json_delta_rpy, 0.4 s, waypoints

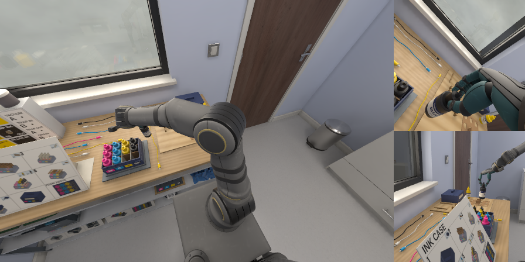R 500 241 244, 14 -2 -99, 98 -11 14, 15, tips 13 24 104, 20 51 106, 5 51 104. Base. Camera 11 134 711, 60 -21 -78, -33 -94 0

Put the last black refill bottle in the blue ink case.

{"arm": {"position": {"x": -53.5, "y": 84.5, "z": -33.4}, "rotation": {"roll": 0.0, "pitch": 0.1, "yaw": -2.0}, "grip": 0.00, "thumb": {"thumb_x": 1.7, "thumb_y": 14.1, "thumb_z": -4.1}, "index": {"index_x": -1.3, "index_y": -8.4, "index_z": -2.7}, "middle": {"middle_x": 0.6, "middle_y": -3.5, "middle_z": -1.6}}, "base": {"forward": 0.0, "left": 0.2, "turn_left": 0.0}}
